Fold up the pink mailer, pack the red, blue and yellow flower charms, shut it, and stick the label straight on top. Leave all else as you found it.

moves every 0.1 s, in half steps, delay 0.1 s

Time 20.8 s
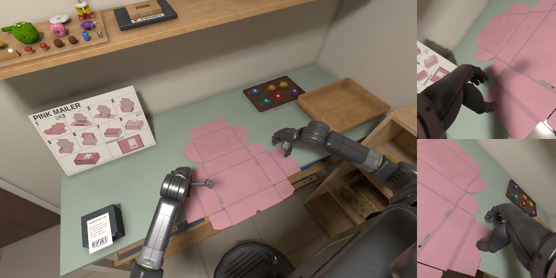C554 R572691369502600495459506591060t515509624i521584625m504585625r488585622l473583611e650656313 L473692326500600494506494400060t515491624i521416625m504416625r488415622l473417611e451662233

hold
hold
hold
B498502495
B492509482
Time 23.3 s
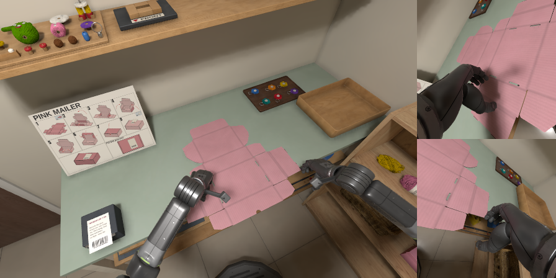C554 R591690331499600498484502599060t515509624i521584625m504585625r488585622l473583611e654659258 L491692322498600494474494404060t515491624i521416625m504416625r488415622l473417611e444662238

R401486445517492505500 L513496518501520499500
R401488445519492507500 L515498517500522500500
R402490446519490507500 L515496517500522500500
R402492446521488506500 L515496519501524499500
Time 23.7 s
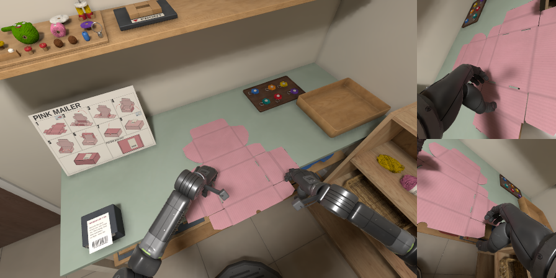C554 R570688320496599511479489597060t515509624i521584625m504585625r488585622l473583611e644669256 L494691326497600494461494408060t515491624i521416625m504416625r488415622l473417611e445660242

R404492445523488508500 L513496518501526499500
R404494445524488509500 L515498517500528500500
R405494446527486509500e452532466 L515496517500532500500
R412496450530484509500e465522464 L515496517500534500500
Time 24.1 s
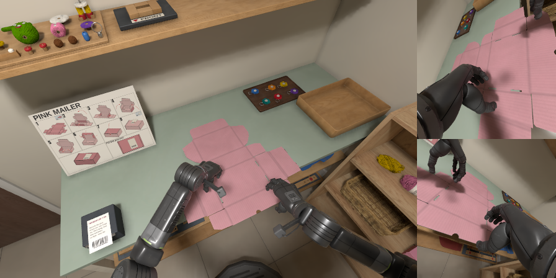C554 R548686308488595528471470591060t515509624i521584625m504585625r488585622l473583611e629679248 L498691330496600495442494419060t515491624i521416625m504416625r488415622l473417611e448656248

R430498458531484510500e485514464 L512498514501536499500
R444502466533484512500e499506463 L510500510501538499500
R467508477530486512500e518498470 L504512507500534500500
R483518486524488509500 L503526503500526500500
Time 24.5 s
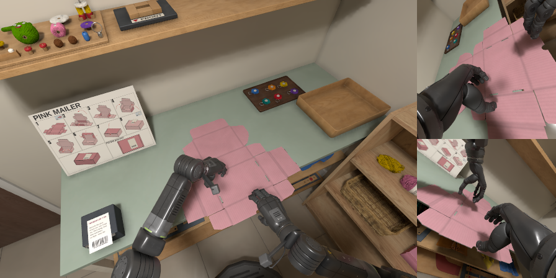C554 R534686301478586546465449578060t515509624i521584625m504585625r488585622l473583611e628681242 L500691333496600497423495436060t515491624i521416625m504416625r488415622l473417611e450654253

R496540493517492505500 L503552500500516500500
R500558497510496504500 L500568500
R500564500509500505500 L499558499
R499558504513502507500e504500476 L499534499
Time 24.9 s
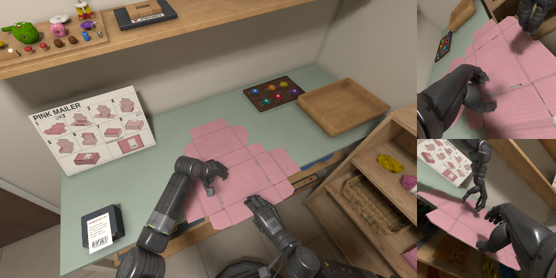C554 R532693300472580553463440571060t515509624i521584625m504585625r488585622l473583611e631680238 L500700334495600497417494444060t515491624i521416625m504416625r488415622l473417611e452656253

R497556506517500508500 L500514500
R497552509517500508500 L499514499
R499534507510500507500 L499514499m500499500
R499512504
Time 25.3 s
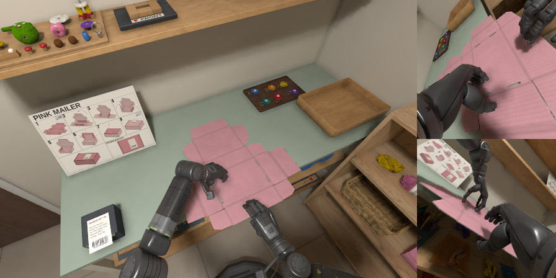C554 R532704301469572561466431564060t515509624i521584625m504585625r488585622l473583611e630680233 L500704334496600498417496444059t515491624i521417625m504417625r488415622l473417611e453657252

Li499498500m500498500
Lm500498501
Lm500497501
Li499497501
hold
R500500506
Li499496500m500497501
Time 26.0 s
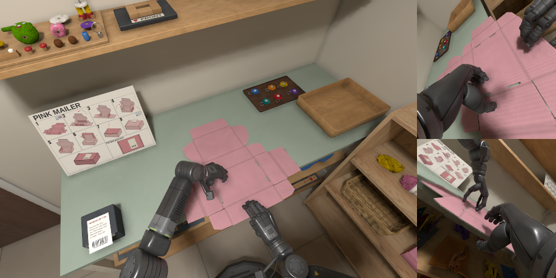C554 R531706302467571563467429563060t515509624i521584625m504585625r488585622l473583611e630680232 L500704334497600498417497444059t515491624i521417625m504416625r488415622l473417611e453657252

hold
hold
R489492526 Li499495500
R479482549499500499500
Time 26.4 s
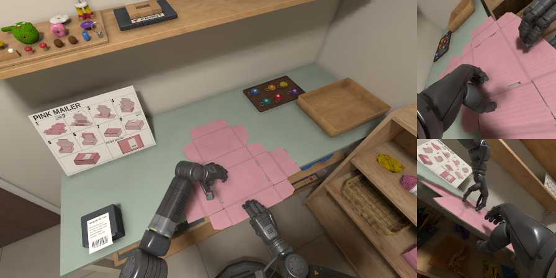C554 R532706302467571563467429563060t515509624i521584625m504585625r488585622l473583611e630680233 L500704334497600498417497444059t515491624i521417625m504416625r488415622l473417611e453657252

R479458549491500495500
R485440533481500491500e486502550
R485436530471500487500t500503500e481498570 Li500496500
R481448537466500484500e466498586
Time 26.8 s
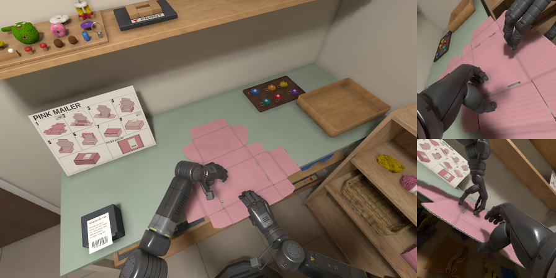C554 R528698310471577557465436569066t514504624i521584625m504585625r488585622l473583611e625681244 L500704334497600499417497444060t515491624i520415625m504415625r488415622l473417611e453657252

R480460547464502483500t501508501e450496591
R485470554463506481500t502509501
R488480560463506481500t502511501 Li501497500
R488490560464504483500
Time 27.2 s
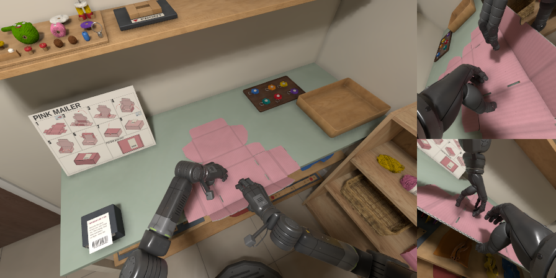C554 R526692317481590539461457581065t514504624i521584625m504585625r488585622l473583611e618681257 L500704334497600499418497443061t515491624i520414625m504414625r488415622l473417611e453657252

R488502563464502483500t502511500 Li501499500
R485510563466502484500t501512500 Li501500501m500501501
R485520563473500488500t501512500 Li501501501m501501501
R485526554481496491500t499511500 Li501502500m501502501
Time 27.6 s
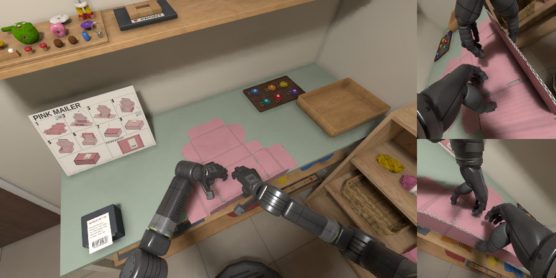C554 R524692328493599515459483589062t517507624i521584625m504585625r488585622l473583611e606677271 L500704334497600499418497443063t515491624i521412625m503413625r488415622l473416611e453657252

R495514511491486495500 Li501503500
R503496465499478499500t496508499 Lm501503500
R511496436504478501500 Li501504500
R512508432501482501500t498503500e543510475 Lm501503501
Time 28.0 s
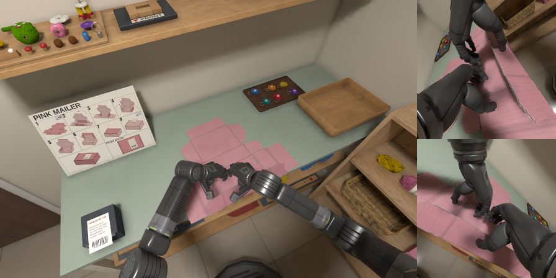C554 R522694329496600507449492585054t515515624i521584625m504585625r488585622l473584611e606675274 L500704335497600499418497443062t515491624i521414626m504414625r488415622l473416611e453657252

R507512452500490500500t499500500
Rt500498500 Li500504500
R501500496t500498500
R501500499500500500500t501497500
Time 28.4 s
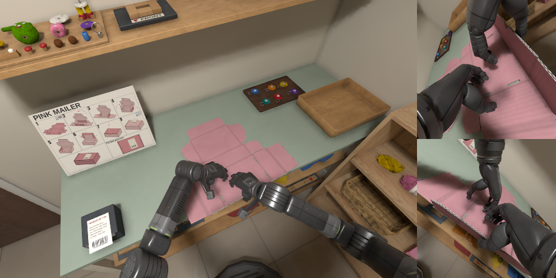C554 R523695321495600507444492582055t514514624i521584625m504585625r488585622l473584611e609676272 L500704335497600499418497443061t515491624i522415625m504415625r488415622l473416611e453657252

Li500503500l499497499
R500498500t501497500
hold
Rt501498500 Li499502500
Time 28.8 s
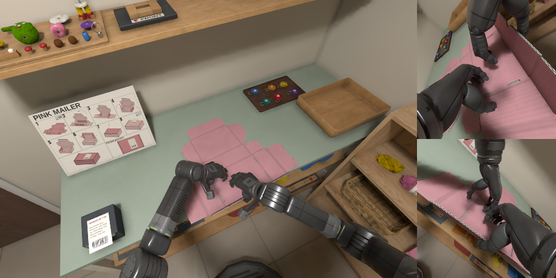C554 R524695321495600507443491582058t514511624i521584625m504585625r488585622l473584611e610676272 L500704335497600499418497443060t515491624i522416625m504415625r488415622l473417611e453657252

Rl499503499 Lm501503500
Rt500503500i500497500m500497500r500497500l499504499
R503498497t500506500i500495500m500495500r500495500l499502499 Li500501500
R504500496t500501500i500495500m500495500r500495500l500502499
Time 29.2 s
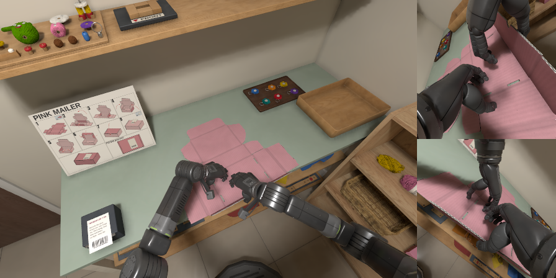C554 R524695321495600507444491582059t515510624i521583625m504584625r488584622l473584611e609676272 L500704335497600499418497443060t515491624i521417625m504416625r488415622l473417611e453657252

R506500497500498500500i500495500m500495500r500495500l500501499
R506500497i500495500m500495500r500495500l499503498
R506500497500498500500i500495500m500495500r500495500l499503498 Li500501501
R505500494i500495500m500495500r500495500l499508498 Lm500502501
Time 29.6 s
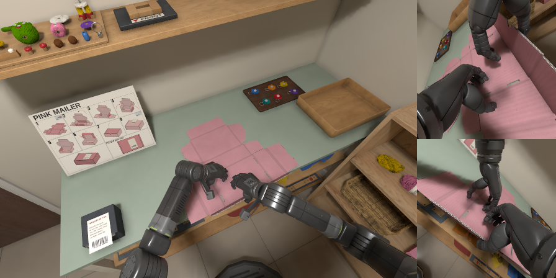C554 R525696320495600507443491582051t515511624i521577625m504577625r488578622l474582611e611676272 L500704335497600499418497443060t515491624i521416625m504416625r488415622l473417611e453657252

R505500494500498500500i500495500m500495500r500495500 Li501500500
R506500497i500495500m500495500r500495500 Li501500500m500500501
R506498497i500495500m500495500r500495500
R506498497500498500500i500495500m500495500r500495500
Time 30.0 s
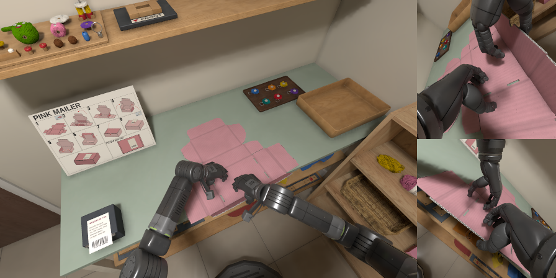C554 R526696320495600507442491581045t515511624i521570625m504571625r488571622l472590609e612676271 L500704334497600499418497444059t515491624i521416625m505417625r488415622l473417611e453657252

R506500497i500494500m500495500r500495500 Li501500500
R506500497i500494500m500495500r500495500 Lm499499500
R505500494500498500500i500494500m500495500r500495500
R505500494i500494500m500495500r500495500
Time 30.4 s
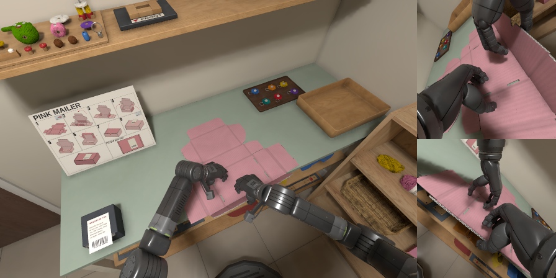C554 R527696319495600507441491580038t515511624i521563626m504565625r488565622l472590609e614676271 L500704334497600499418497444059t515491624i521416625m505417625r488415622l473417611e453657252

R506500497i500494500m500495500r500495500
R506500497500498500500i500494500m500495500r500495500 Lm499499501
R506500497i500494500m500495500r500494500
R507500496i500494499m500495499r500494500
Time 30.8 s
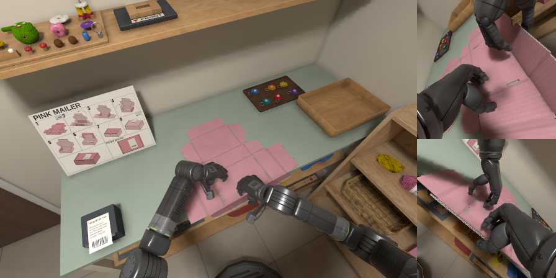C554 R528696318495600507440491579031t515511624i521555626m504558626r488558622l472590609e616676270 L500704334497600499418497444060t515491624i521416625m504416625r488415622l473417611e453657252

R506500497m500494499r500494500 Lm499498501
R506500497500498500500t500508500i500497499m500499500
R506500497t501521498i499492497m500497499
R506500497500498500500t500508500i500500501m500498500l500496500 Li502500501
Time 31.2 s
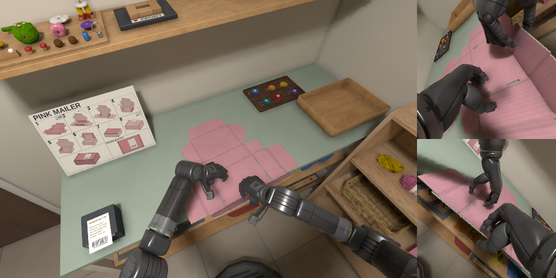C554 R529696317495600507439491579024t515512624i521550625m504552625r488552622l472590609e617676269 L500704334497600499418497444060t515491624i521416625m504416625r488415622l473417611e453657252

R503498497t500506500
Rt499503501l500496500 Lm500497501
Rl500495500
R500500500l500494500
